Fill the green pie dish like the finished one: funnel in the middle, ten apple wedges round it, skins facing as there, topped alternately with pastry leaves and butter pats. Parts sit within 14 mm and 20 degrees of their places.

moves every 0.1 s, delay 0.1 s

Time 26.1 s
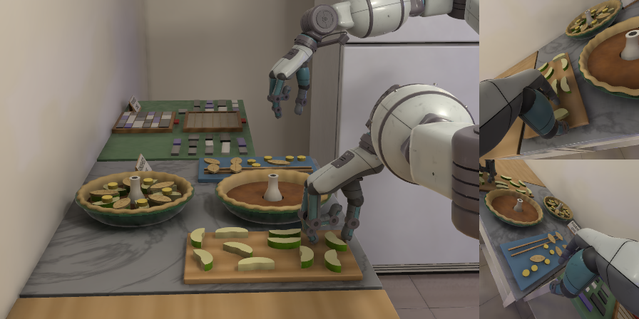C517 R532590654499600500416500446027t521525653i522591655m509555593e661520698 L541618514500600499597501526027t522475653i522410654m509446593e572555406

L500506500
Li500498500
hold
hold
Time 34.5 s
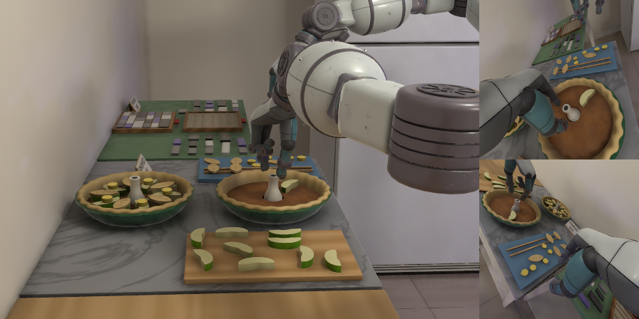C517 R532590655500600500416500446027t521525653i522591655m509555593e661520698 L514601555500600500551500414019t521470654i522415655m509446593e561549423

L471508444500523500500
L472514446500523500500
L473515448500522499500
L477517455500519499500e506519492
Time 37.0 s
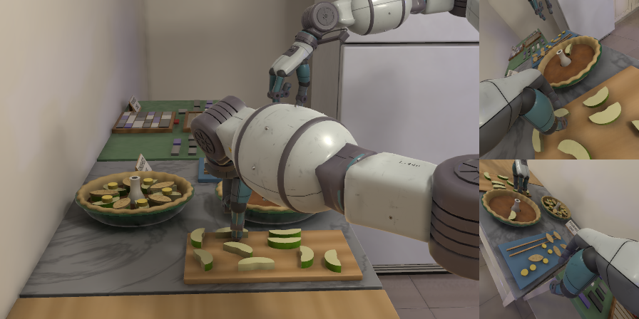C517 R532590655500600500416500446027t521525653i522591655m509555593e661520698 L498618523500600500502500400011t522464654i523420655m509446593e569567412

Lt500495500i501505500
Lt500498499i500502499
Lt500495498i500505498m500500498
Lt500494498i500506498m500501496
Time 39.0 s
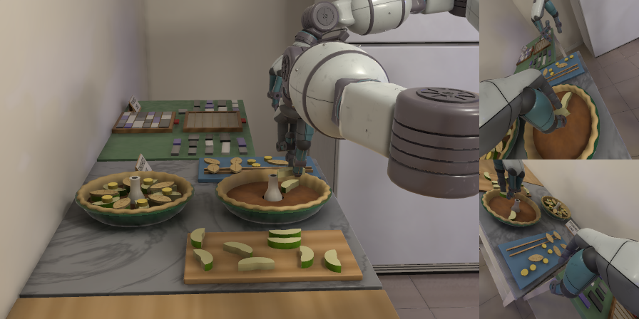C517 R532590655500600500416500446027t521525653i522591655m509555593e661520698 L530601565500600499528499404007t521461653i524424655m509445582e559549428

L511516516
L505511506
hold
L500500500
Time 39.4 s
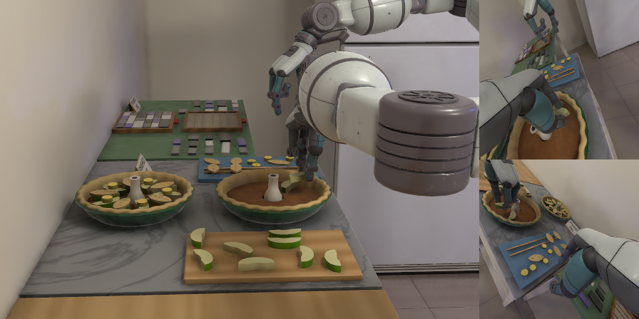C517 R532590655500600500416500446027t521525653i522591655m509555593e660520698 L536608572500600500532500405007t521461653i524424655m509445582e557552433

hold
hold
L500505500
L500511499
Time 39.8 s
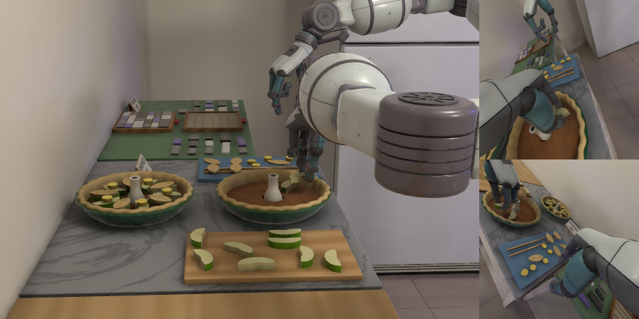C517 R532590655500600500416500446027t521525653i522591655m509555593e661520698 L536607572500600500532500405007t521461653i524424655m509445582e557552433

L500515498e500504500
L500515499
L500512499
L501509499500501501500
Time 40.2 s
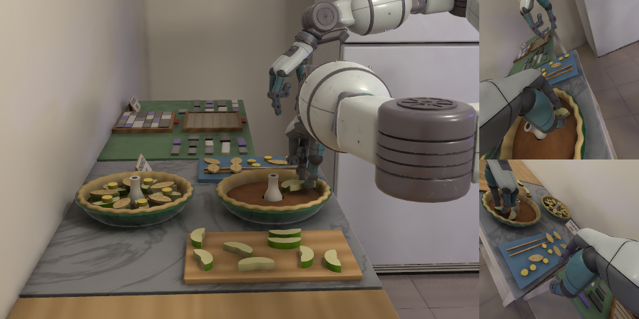C517 R532590655500600500416500446027t521525653i522591655m509555593e661520698 L536612572500600500532500405007t521461653i524424655m509445582e557554433

hold
L501502500
hold
hold
Lt501497499i500503499
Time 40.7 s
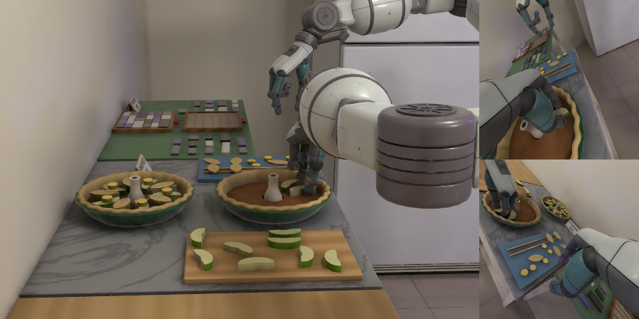C517 R532590655500600500416500446027t521525653i522591655m509555593e661520698 L536615572499600500531500405007t521461653i524424655m509445582e557556433

L500499500t499500500i500501500
Lt500501500i500499500
hold
Lt500501500i500499500
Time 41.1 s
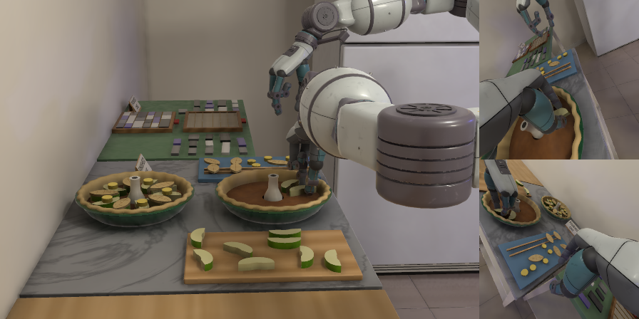C517 R532590655500600500416500446027t521525653i522591655m509555593e661520698 L536615572499600500531500405009t521463653i524422655m509445582e557555433

Lt500501500i500499500
Lt500505500i499495500m500500501
L500499500i499495500m500500503
L500495500
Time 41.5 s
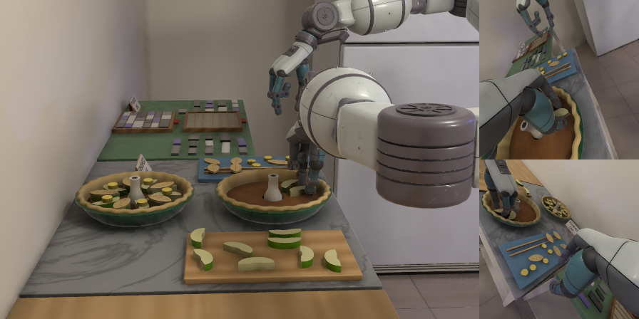C517 R532590655500600500416500446027t521525653i522591655m509555593e661520698 L536615572499600500531500405015t521467653i523418655m509445583e557555433

L499491499i500498500m500503506
L498488495m500502506
L496487489500501500500
L493488477500502500500m500500503
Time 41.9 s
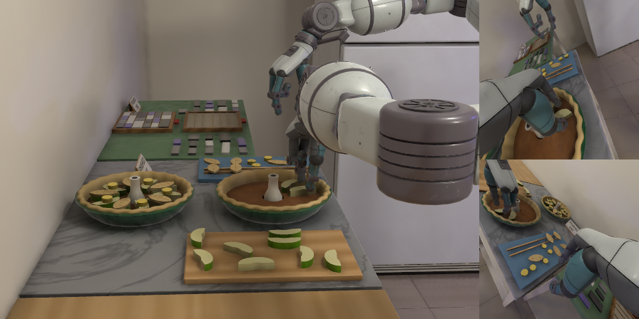C517 R532590655500600500416500446027t521525653i522591655m509555593e661520698 L535610570499600500531500405016t521468653i523416655m509447589e558554431

L489490466500503499500m499499502e513495472
L484493453500505499500m499499502e519498462
L481494444500506500500e523501459
L480497438499506500500m500499502e526506457
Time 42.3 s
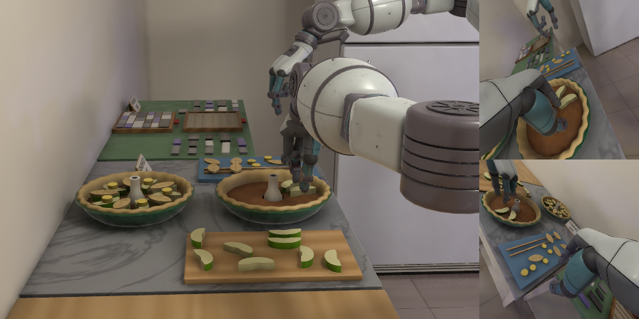C517 R532590655500600500416500446027t521525653i522591655m509555593e661520698 L531607556500600500526500403016t521468653i523416655m508447592e562552422

L479498436499506500500e527507459
L478500436500506499500m500499501e528508461
L478501436500506499500e526508467
L479503436499507499500e526508469
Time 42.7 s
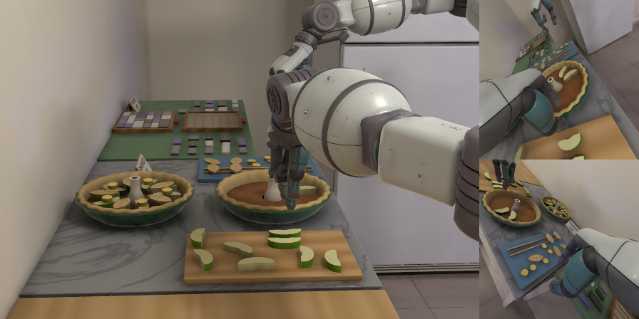C517 R532590655500600500416500446027t521525653i522591655m509555593e661520698 L521607527499600501516501401017t521468653i523416655m508446593e576556401

L479504436499507500500e524508474
L479506437499506500500e522509478
L479505440499506499500e519508482
L483507448499505499500e514505487
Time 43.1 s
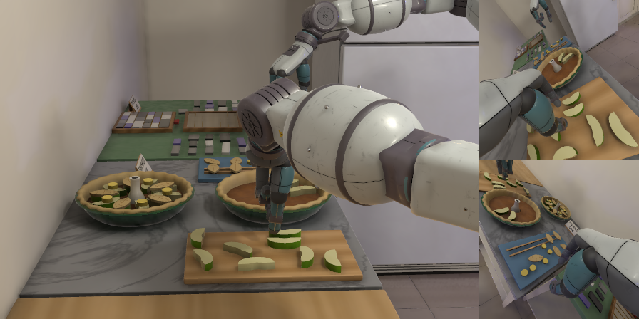C517 R532590655500600500416500446027t521525653i522591655m509555593e661520698 L513608502499600500507500400017t521468653i523416655m508446593e585560391

L485506458499504500500e511504490
L490506472499503500500e507503494
L494504483e503501497
L497502492
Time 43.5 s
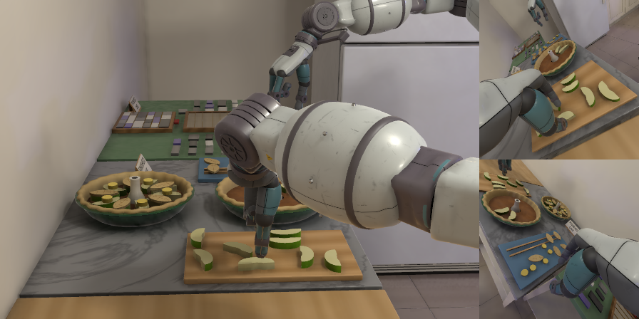C517 R532590655500600500416500446027t521525653i522591655m509555593e661520698 L508610489500600500503500400017t521468653i523416655m508446593e589561388

hold
hold
hold
hold
L501506503500499500500
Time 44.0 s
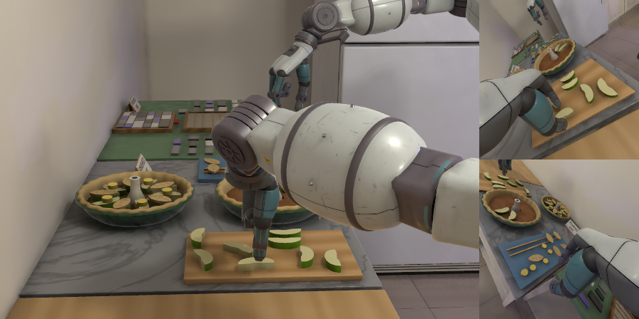C517 R532590655500600500416500446027t521525653i522591655m509555593e661520698 L508610488500600500503500400017t521468653i523416655m508446593e589561388

L502512506500497500500
L503516508500496500500
L503515507501496500500
L502513504
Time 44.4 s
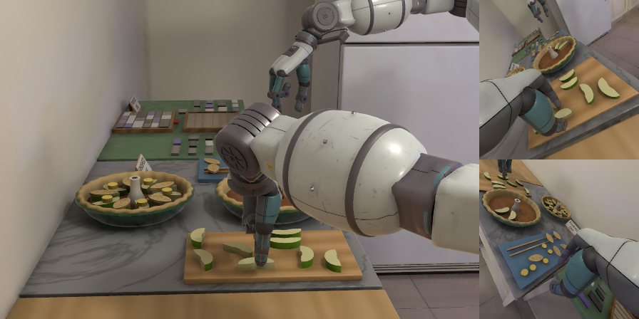C517 R532590655500600500416500446027t521525653i522591655m509555593e661520698 L509615490500600500507500400017t521468653i523416655m508446593e589563388

L501510501500499500500
hold
hold
hold
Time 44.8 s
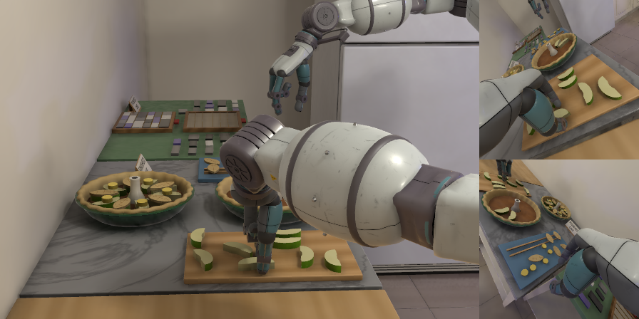C517 R532590655500600500416500446027t521525653i522591655m509555593e661520698 L509618491500600500508500400017t521468653i523416655m508446593e589564388

Lt501496500i500503500
L501501500t500495500i500505500
Lt500495500
Lt500495500i501506500
L500501500t500496500i501506500
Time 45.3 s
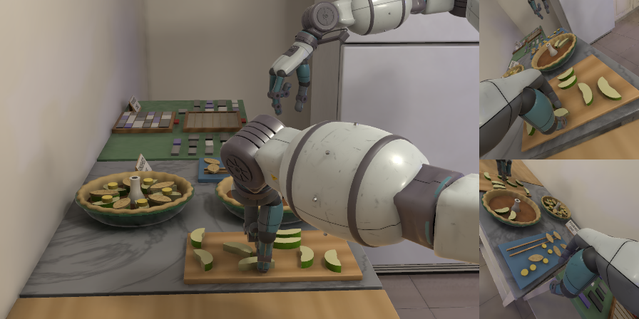C517 R532590655500600500416500446027t521525653i522591655m509555593e661520698 L509618491500600500508500400010t521463653i523420655m508446593e589565388

Lt500496500i501506500
Lt500499499i500503499
Lt501496498i501506498m500500498
L500498499t501494498i501506498m500501496
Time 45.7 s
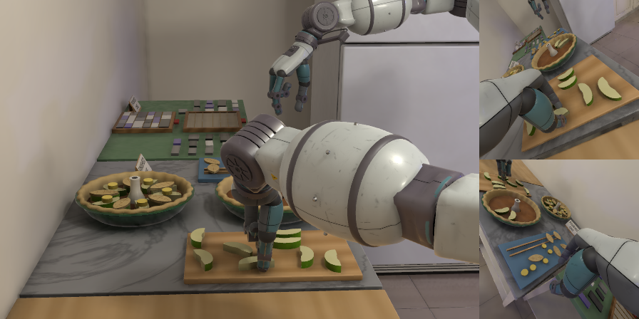C517 R532590655500600500416500446027t521525653i522591655m509555593e661520698 L509618491500600500508500400007t521461653i523423655m508445593e589565388

L500493500
L502489505500501500500t500495499i500504499m500500496e498492501
L504487512500502500500t500497499i500503499m500500496
L509486523500503500500m500500496
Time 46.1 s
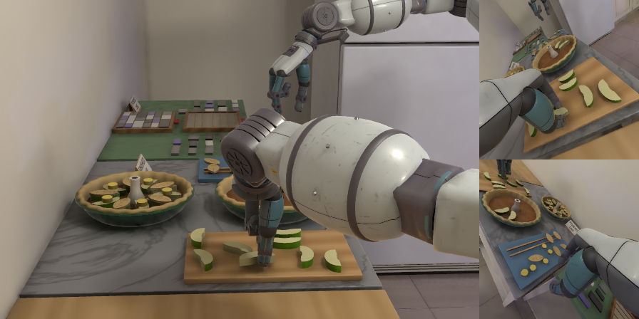C517 R532590655500600500416500446027t521525653i522591655m509555593e661520698 L510615493500600500507500400006t521461653i523423655m508446587e588562388

L512486534500505500500m500500497
L517487546500507500500e480495519
L521488555500509500500e475494525
L524490560500510500500e473493528
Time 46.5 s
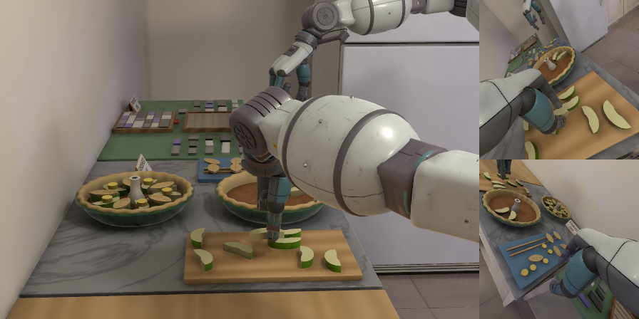C517 R532590655500600500416500446027t521525653i522591655m509555593e661520698 L515610507500600500500500400006t521461653i524423655m508446585e584561393

L525491562500510500500e471496533
L525493563500510499500e470498537
L524496563501510499500e471499539
L524499562501510500500e472499541
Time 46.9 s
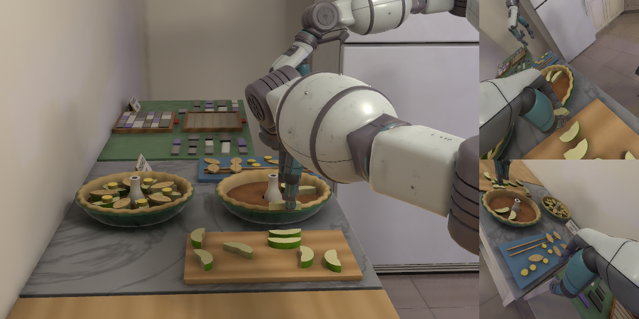C517 R532590655500600500416500446027t521525653i522591655m509555593e660520698 L527607535500600499484500401006t521461653i524423655m508446585e569559410

L523500559501509500500e475501541
L520501551501508500500e479501537
L516502541501506500500e484503531
L511502528501504500500
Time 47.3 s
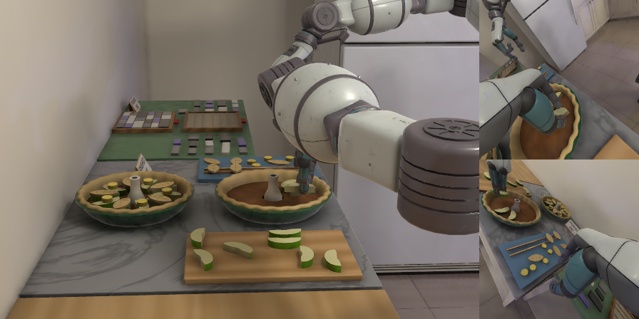C517 R532590655500600500416500446027t521525653i522591655m509555593e660520698 L535607556500600500473500404006t521461653i523423655m508446585e560559425

L507502517500503500500
L503501508
hold
L500500500501500500500
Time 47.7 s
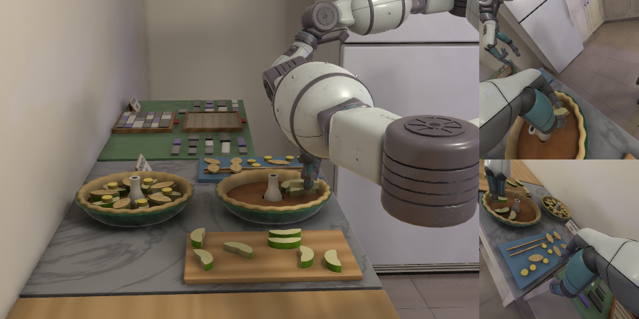C517 R532590655500600500416500446027t521525653i522591655m509555593e661520698 L537608561500600499470499405006t521461653i523423655m508446585e558559430

hold
hold
L499505499500501500500
L499511499500503500500
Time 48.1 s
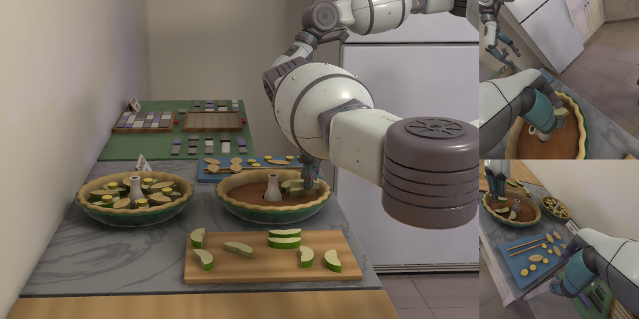C517 R532590655500600500416500446027t521525653i522591655m509555593e661520698 L537608560500600500470500405006t521461653i523423655m508446585e559560429

L499516498500505500500
L499516497500506500500
L500513497500505501500
L500508498500504501500e500503501
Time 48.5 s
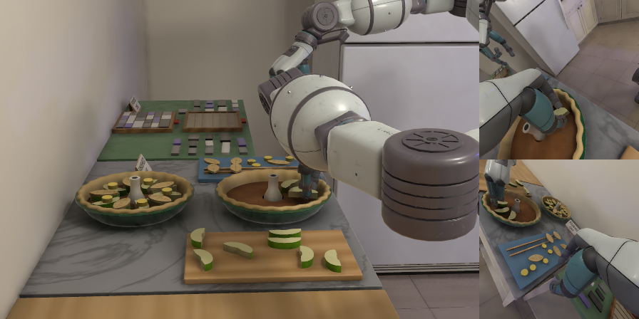C517 R532590655500600500416500446027t521525653i522591655m509555593e661520698 L537614559500600500463500407006t521461653i523423655m508446585e559565430

L500504499e500500500
L500501500e499498502
hold
hold
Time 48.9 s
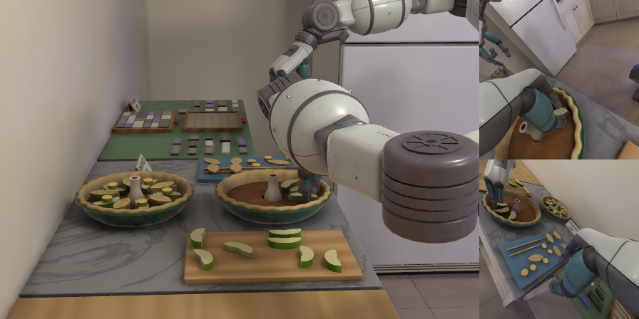C517 R532590655500600500416500446027t521525653i522591655m509555593e661520698 L537615559499600500461500408006t521461653i523423655m508446585e559565430

hold
Lt500498500i500502500
L500499500t499500500i500501500
Lt500501500i500499500
hold
Lt501501500i500499500
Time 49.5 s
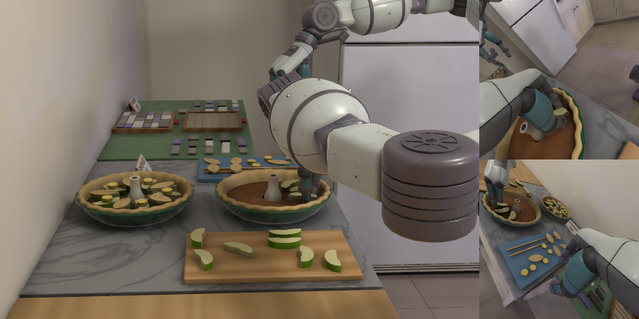C517 R532590655500600500416500446027t521525653i522591655m509555593e661520698 L537615559499600500461500408008t521462653i523422655m508446584e559564430

Li500498500
Lt500505500i499495500m500500501
L500499500t500506500i499494500m500500503
L500495500i499495500m500501504
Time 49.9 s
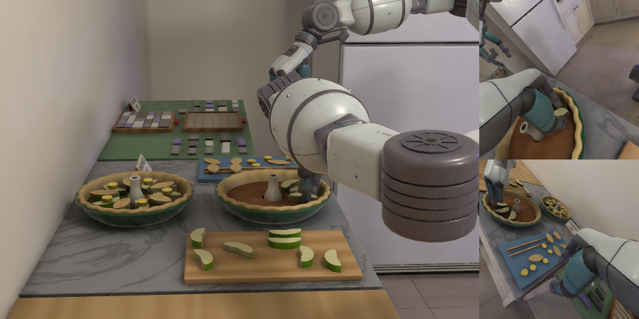C517 R532590655500600500416500446027t521525653i522591655m509555593e661520698 L537615559499600500461500408013t521465653i523419655m508446585e559564430

L499490499m500501504
L497486495500501500500m500501504
L493485489500502500500m500500503
L486486478500503500500m500499502
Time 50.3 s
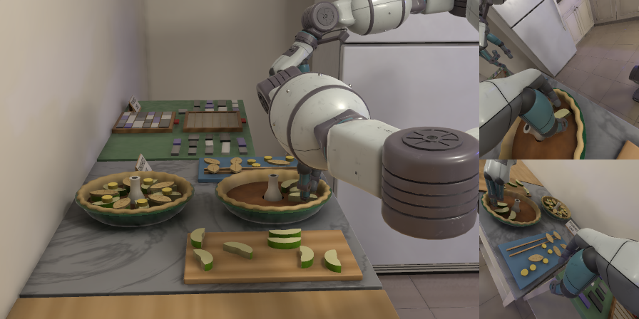C517 R532590655500600500416500446027t521525653i522591655m509555593e661520698 L536611558499600500461500408017t521468653i523415655m509447590e559563429

L479489467500505499500m500499502e507495484
L470493454500507499500e509497481
L465496445500508500500m500499501e510500480
L461500439500509500500e511503480
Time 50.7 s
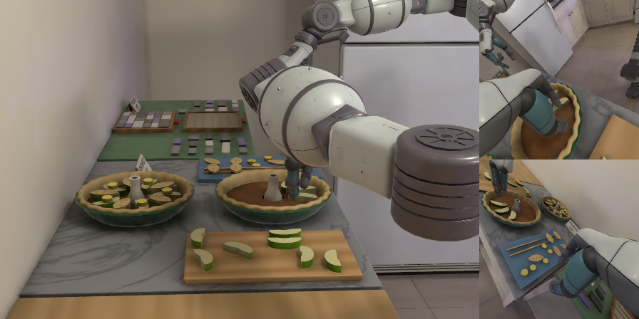C517 R532590655500600500416500446027t521525653i522591655m509555593e661520698 L528607547500600501455501411018t521469653i522415655m509446592e561562424

L461502438499509500500e509501484
L461505439499509500500e506501490
L462507441499509500500e504501493
L467509449499508500500e502501497
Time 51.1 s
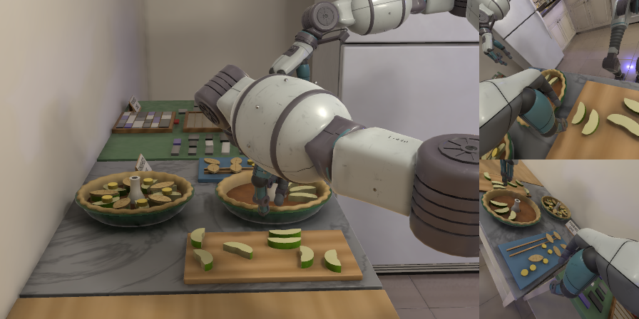C517 R532590655500600500416500446027t521525653i522591655m509555593e661520698 L511607519500600502443501418018t521469653i522415655m509446593e566563416

L473509459498506500500
L482507472498504500500
L489506482
L495504492499501501500
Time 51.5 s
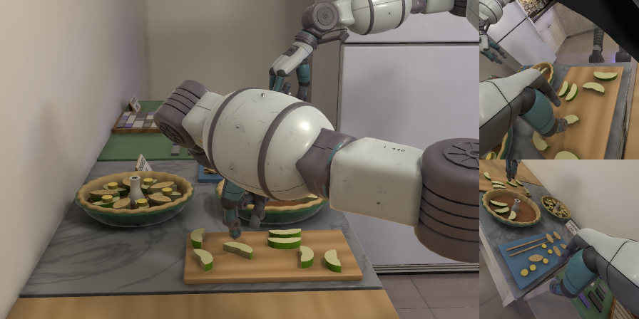C517 R532590655500600500416500446027t521525653i522591655m509555593e661520698 L501610504500600501437501422018t521469653i522415655m509446593e566564416

hold
hold
hold
Le499492500
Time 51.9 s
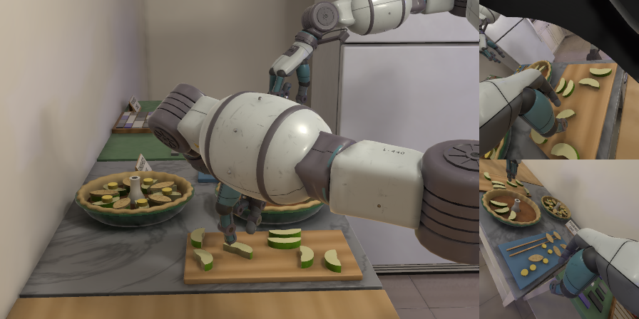C517 R532590655500600500416500446027t521525653i522591655m509555593e661520698 L500611503499600501437500423018t521469653i522415655m509446593e566564416

Le499480498
Le499473498
L500500500e498472500
Le499470501
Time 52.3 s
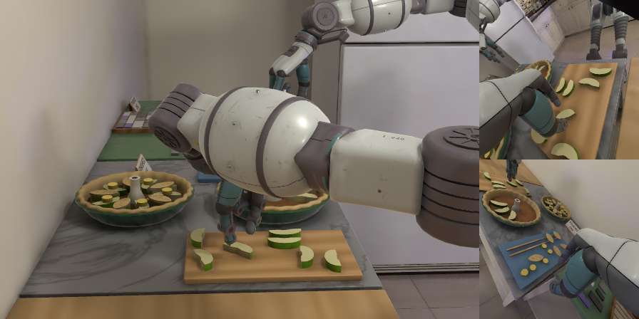C517 R532590655500600500416500446027t521525653i522591655m509555593e661520698 L500611503499600500437500423018t521469653i522415655m509446593e566558415

Le499471502
Le499472503
Le499478503
hold
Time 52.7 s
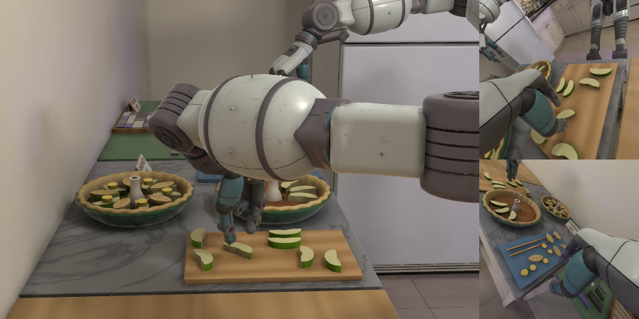C517 R532590655500600500416500446027t521525653i522591655m509555593e661520698 L500611503499600500437500423018t521469653i522415655m509446593e565544416

hold
hold
hold
L502505500500501499500
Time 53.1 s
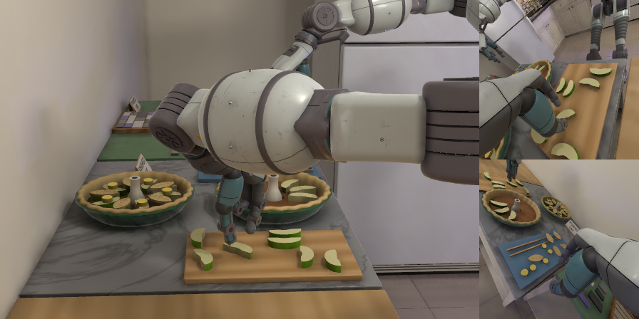C517 R532590655500600500416500446027t521525653i522591655m509555593e661520698 L500611503499600500437500423018t521469653i522415655m509446593e565543416

L504510500
L505514500e500505499
L505514500500501500500e500504499
L504511500e500502500
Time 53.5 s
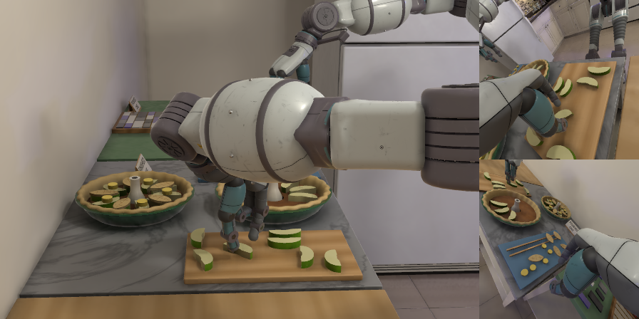C517 R532590655500600500416500446027t521525653i522591655m509555593e661520698 L502616503500600500436500423018t521469653i522415655m509446593e565545416

L502510500
hold
hold
hold
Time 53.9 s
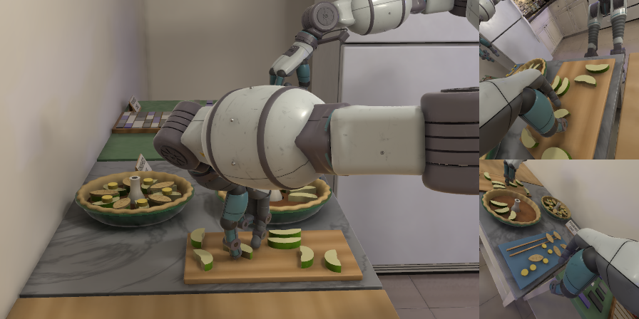C517 R532590655500600500416500446027t521525653i522591655m509555593e660520698 L502618503500600500435500424018t521469653i522415655m509446593e565546416

Li500503500
L500500499t500496501i501506500
Li501506500
Lt500496500i501506500
Lt500494500i501506500
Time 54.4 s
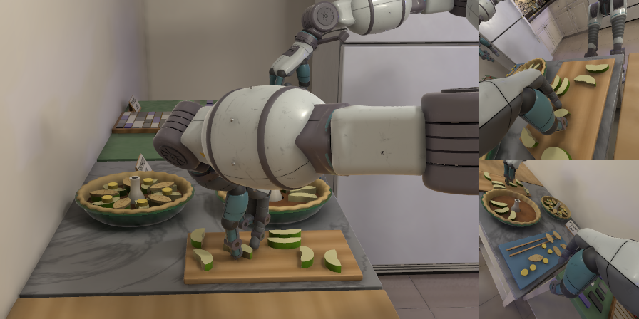C517 R532590655500600500416500446027t521525653i522591655m509555593e661520698 L502618503500600500435500424012t521465654i523421655m509446593e565546416

Lt500494500i500506500
Lt500495500i501506500
Lt500497499i500504499
L500501500t500494498i501507498m500500497
Lm500501496
